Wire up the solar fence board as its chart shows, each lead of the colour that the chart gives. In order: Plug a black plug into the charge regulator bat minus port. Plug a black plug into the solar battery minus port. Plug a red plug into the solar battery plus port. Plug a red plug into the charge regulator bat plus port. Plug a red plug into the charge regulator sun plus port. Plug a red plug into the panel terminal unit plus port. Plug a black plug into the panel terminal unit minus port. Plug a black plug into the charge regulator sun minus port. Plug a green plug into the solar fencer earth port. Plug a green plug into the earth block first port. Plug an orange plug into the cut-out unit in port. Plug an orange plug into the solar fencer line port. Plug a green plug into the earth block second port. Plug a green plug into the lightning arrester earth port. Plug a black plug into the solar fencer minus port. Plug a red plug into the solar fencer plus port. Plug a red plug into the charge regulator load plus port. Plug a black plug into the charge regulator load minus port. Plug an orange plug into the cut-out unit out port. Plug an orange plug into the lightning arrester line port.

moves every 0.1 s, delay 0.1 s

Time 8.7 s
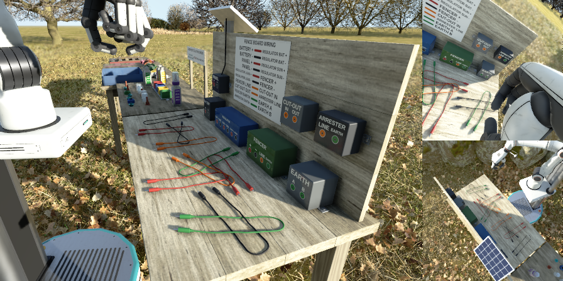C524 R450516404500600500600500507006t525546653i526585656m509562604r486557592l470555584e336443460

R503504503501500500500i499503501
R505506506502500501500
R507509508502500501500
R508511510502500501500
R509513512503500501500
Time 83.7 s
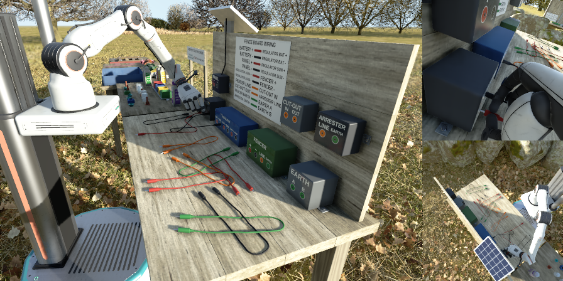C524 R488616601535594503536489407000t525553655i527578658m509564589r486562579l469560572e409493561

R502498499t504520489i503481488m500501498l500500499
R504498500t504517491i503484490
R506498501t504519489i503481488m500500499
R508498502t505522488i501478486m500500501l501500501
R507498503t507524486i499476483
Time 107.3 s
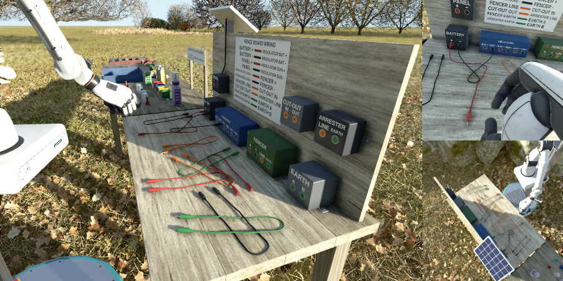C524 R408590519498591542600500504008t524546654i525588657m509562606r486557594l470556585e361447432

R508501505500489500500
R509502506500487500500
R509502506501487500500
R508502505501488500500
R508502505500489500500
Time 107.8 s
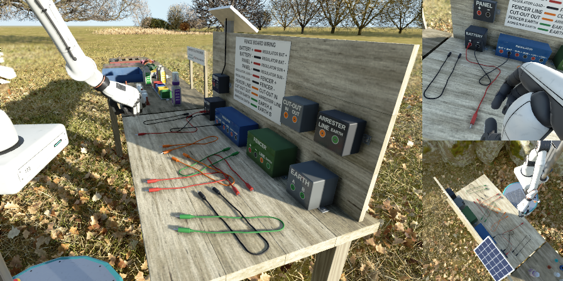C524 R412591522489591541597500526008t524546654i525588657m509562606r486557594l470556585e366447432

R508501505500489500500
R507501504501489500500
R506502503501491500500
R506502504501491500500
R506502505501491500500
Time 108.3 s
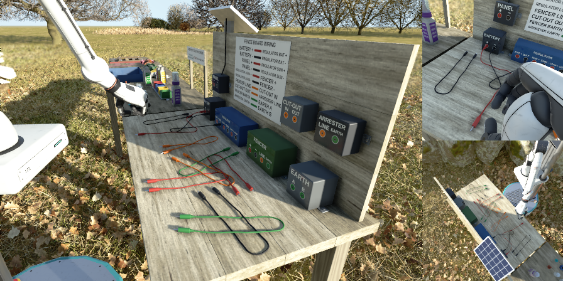C524 R415593525482591538590500545008t524546654i525588657m509562606r486557594l470556585e372449434

R506502504500491500500
R506502504500490500500
R507502504500490500500
R507502505501490500500
R506502505501489500500
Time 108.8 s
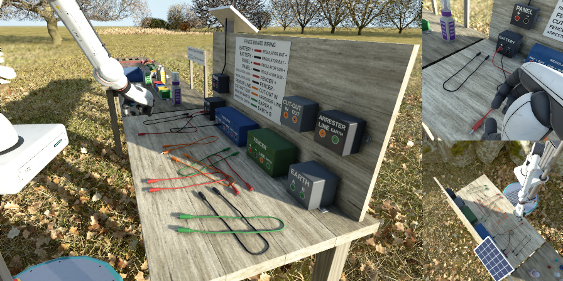C524 R418595528475591533580500560008t524546654i525588657m509562606r486557594l470556585e378452436

R507503505500488500500
R508503506500488500500
R508504507501487500500
R508505508501484500500
R509506508500483500500
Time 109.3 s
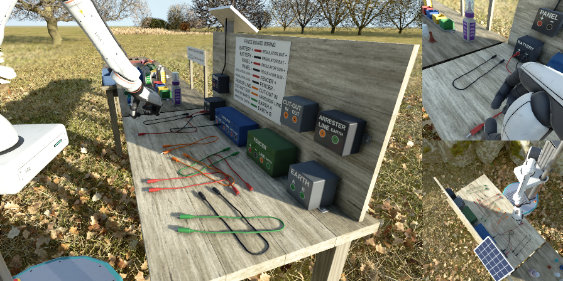C524 R422597532467591527563500578008t524546654i525588657m509562606r486557594l470556585e386456439

R510506508500483500500
R509507508500482500500
R509508508501482500500
R508508509501483500500
R508508509500483500500
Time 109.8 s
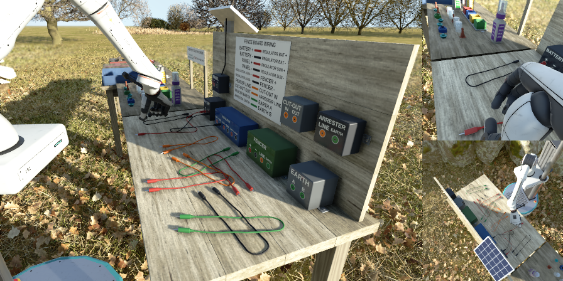C524 R427602536460591514533500594008t524546654i525588657m509562606r486557594l470556585e397466445

R507509508500483500500
R505511507501482500500
R503511506501483500500
R501512505501483501500
R498512504501484501500
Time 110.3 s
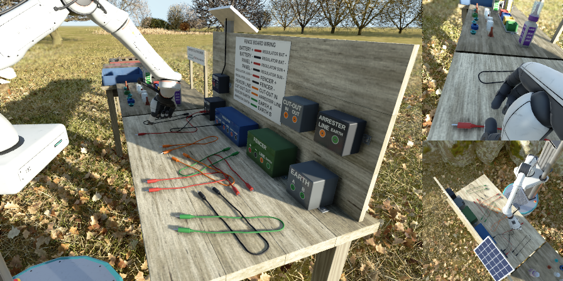C524 R430608540458591499499500600008t524546654i525588657m509562606r486557594l470556585e406481452

R496510501500487500500
R496506500500491500500
R497502499501495500500
hold
R499499499
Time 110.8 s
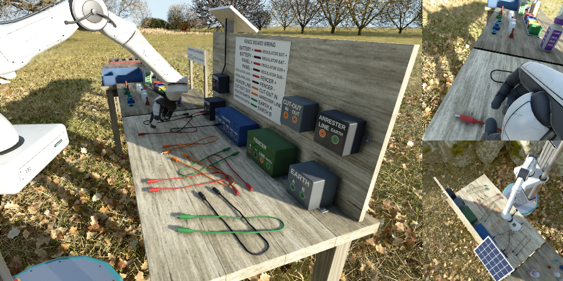C524 R429612540458591492480500598008t524546654i525588657m509562606r486557594l470556585e410491457

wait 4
R498498499
hold
hold
hold
R488504496
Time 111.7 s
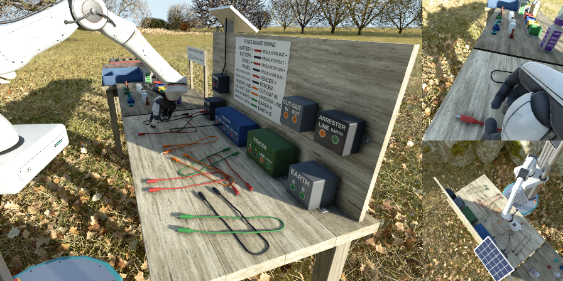C524 R429612540458590492480500598008t524546654i525588657m509562606r486557594l470556585e409491456

R477509492
R471515489500501500500
R473518489
R482519493
R493515498
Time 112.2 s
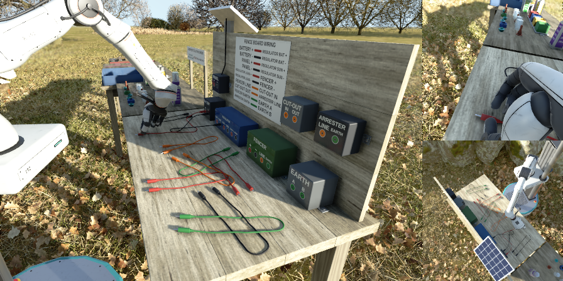C524 R417620536458590492481500598008t524546654i525588657m509562606r486557594l470556585e406488457

R499510499
R500506499
hold
hold
Rt500502500i500497500
Rt500504500i500495500
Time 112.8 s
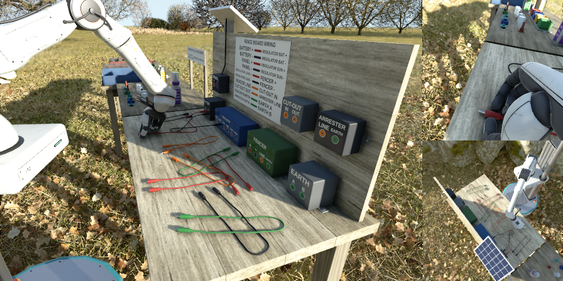C524 R416624536458590492481500598008t525546654i525588656m509562606r486557594l470556585e407491459

hold
Rt499503500i500495500
Rt499503500i500496500
Ri500496500
Rt499503500i500495500
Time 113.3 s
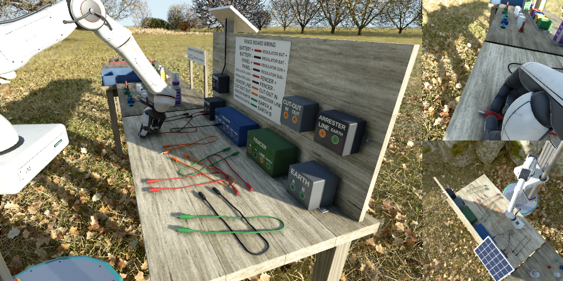C524 R416624536458590492482500598000t525550654i526581656m509561606r486557594l470556585e407491459

Rt499499500i500500501
Rt500501499i500499499m500500499r500501499l501500499
Rt500503499i501497498m500500496r500501496l501500496
Rt501505498i501496497m500499495r500500496
Rm500500495r500500496l501501496
Rt500505498i500495498m500500495r500500496l501501496
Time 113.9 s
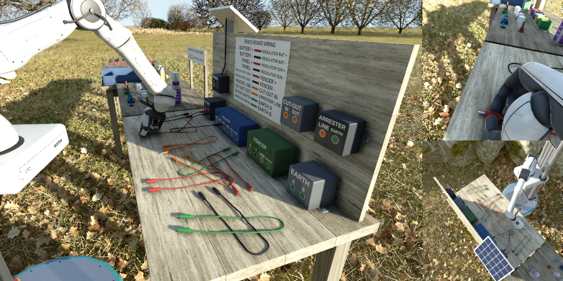C524 R416624536458590492482500598000t525551654i526579656m509561602r486557591l470556582e407491459

Rt500504499i500496499m500500495r500500496
Rt500505499m500500496r500501496l500501497
Rt500507497i501494497m500500496r500501496l500501497
R499498499t502515493i503486492m500501497
R499496499t503523488i505479487m500501497r499501497l500501498
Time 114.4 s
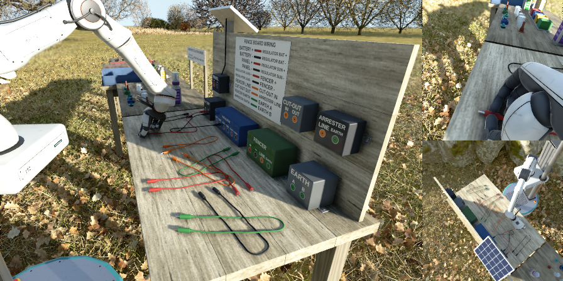C524 R416624536458590492482500598000t525552654i526579656m509561595r486558585l470558576e407491459

R499492499t503522489i504480488m500501497l500501498
R500489499500501500500t502518491i503483491m500501496r500501497l500501497
R500485498500506500500t501514494i502487494m500501496r500501496l500501497
R499483495500511501500t501511495i501490495
R500484492500515501500t501512495i501488493m500501499r499502499
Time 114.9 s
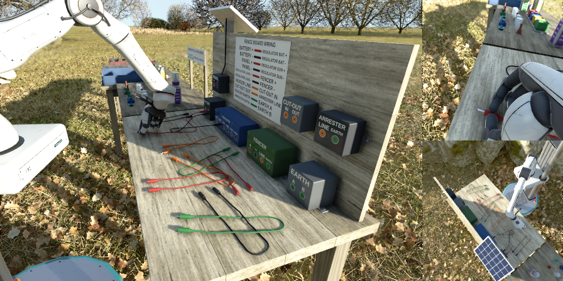C524 R416620536458590494485500599000t525553654i527578657m510563589r486559580l469559572e406487457

R501486489501516501500t502514493i503486491r499503500
R501488487501517501500t503517491i504483490
R502489485500517501500t503519490i504481488r500501500l500500501
R503491485500516501500t503522488i504479486
R504492484501517501500t503524486i505477484
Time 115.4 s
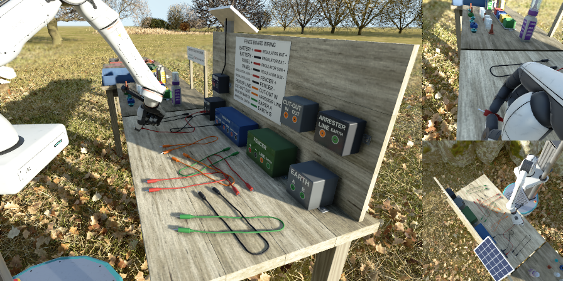C524 R417612531456589508516499599000t525553654i526578657m510564588r485561579l469560572e402474449

R504494484501517501500l501500500
R505495484500517500500
R505495484500517500500t504524486
R505495484500516501500
R506497484500516500500
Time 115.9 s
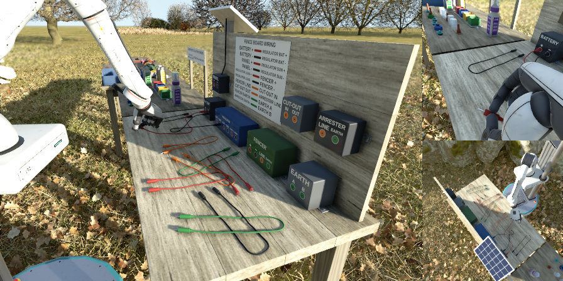C524 R420609524460589524548498588000t525553654i527578657m510564588r486561579l469560572e397465442

R506497485501517500500
R506497485501517500500
R507498485500516500500
R507498486500517500500
R506499487500516499500
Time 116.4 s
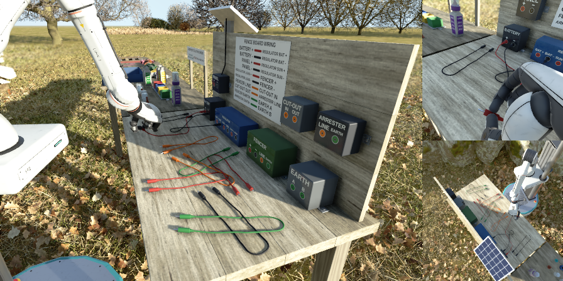C524 R425608516469588537573497568000t525553654i527578657m510564588r486561579l469560572e393460438

R505499489500513499500
R504499492500510499500
R502499497
R500499500500501500500
R500499500t504520489i504480487
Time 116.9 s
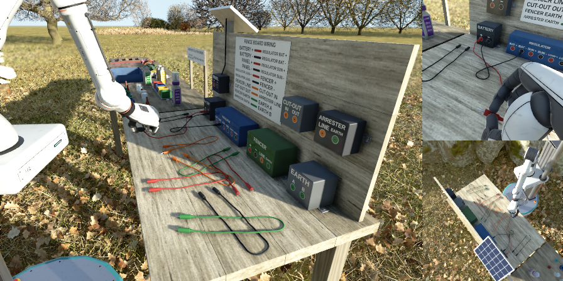C524 R428608511478588543586496551000t525553654i527578657m510564588r486561579l469560572e390458438

Rt503516491i503484490m500501498r499501498l500501498
Rt503512494i502488493 B500501500
Rt502510495i502490494m500500499r500501499l500500499 B502506500
Rm500499501l501499501 B507516500
B511527500
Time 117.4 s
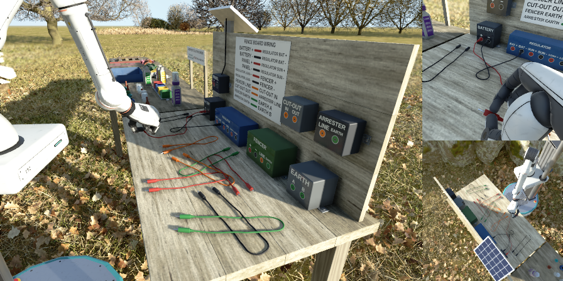C524 R428607512478588543586497551000t525553654i526578657m510565587r485562578l468561570e391458439

B515537500
Rm500500501r500499501l501500501 B519546500
B521552500
B523556500
B525559499
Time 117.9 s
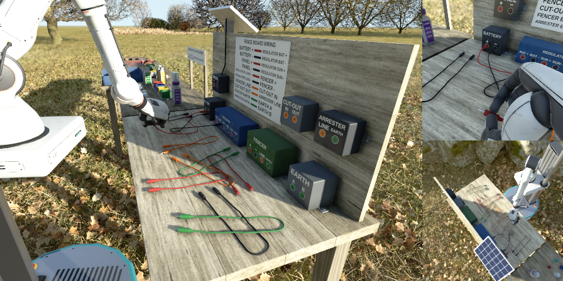C524 R436608534478588543586497551000t525553654i526578657m510564588r486561579l469560572e398458460

B525560499
B523558500
B521553500
B519546500
B516539500
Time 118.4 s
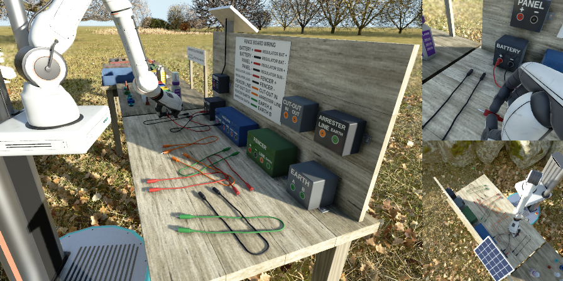C524 R446608567478588543586497551000t525553654i526578657m510564588r486561579l469560572e408458493

B513530500
B508519500
B503509500
hold
hold
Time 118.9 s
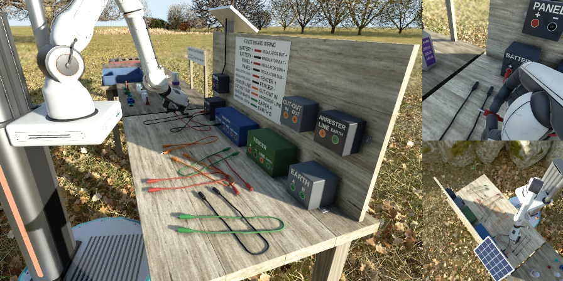C524 R451608581478588542586497551000t525553654i526578657m510564588r486561579l469560572e413458507

hold
hold
hold
hold
R501499497500504500500
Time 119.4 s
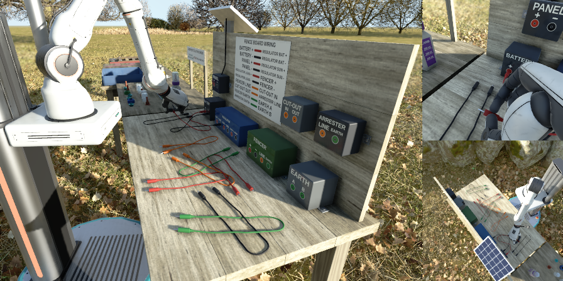C524 R451608581478588543586497551000t525553654i526578657m510564588r486561579l469560572e413458507

R504499494500508500500
R506499490500513499500
R508500487500517499500
R509500487500518499500t502514493i502487493
R510501486500518499500t503516492i503485491
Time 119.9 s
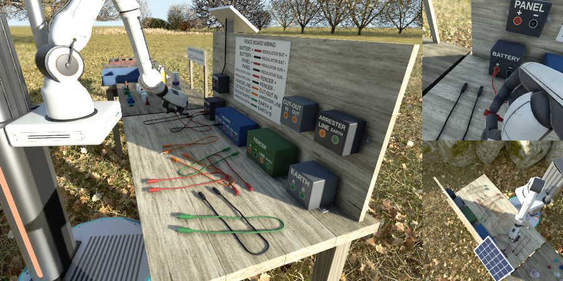C524 R454607578487588546594496534000t525553654i526578657m510564588r486561579l469560572e410457508

R510501486500519499500t503518490i504483489
R510501487500519499500t503521488i504481487
R509501488499519499500t504523487i505479486
R510501488498519498500t504524486i505477485
R511501488498519498500
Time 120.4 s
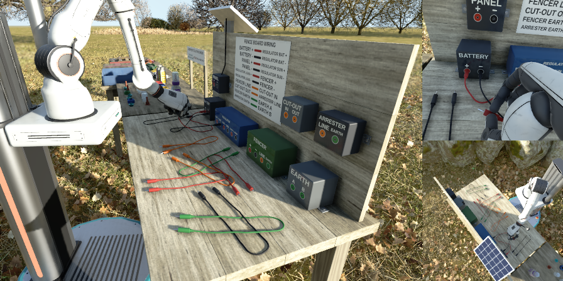C524 R461608571504588548600496500000t525553654i526578657m510564588r486561579l469560572e407457511

R511502488499519499500
R511502489499518499500
R512502489498518499500
R512502490498519499500
R512502490498519499500
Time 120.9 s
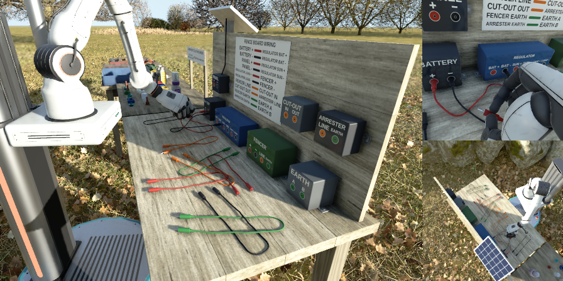C524 R468609564521588542594494466000t525553654i526578657m510564588r486561579l469560572e404459516

R513502491498519499500
R513502491498519500500
R513503492498519500500
R513503492498518500500
R514503492498519500500
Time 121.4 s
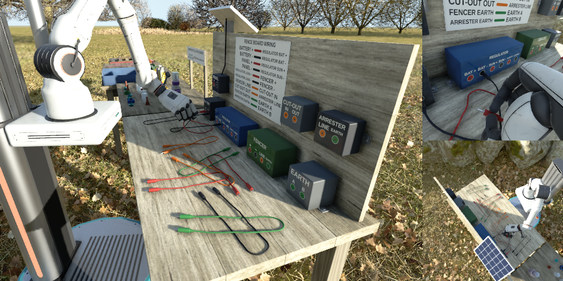C524 R475611559534589530576493435000t525553654i526578657m510564588r486561579l469560572e405463521

R514504493498519500500
R514505494498518500500
R514505494498518501500
R514505496498519501500
R514505497498518501500
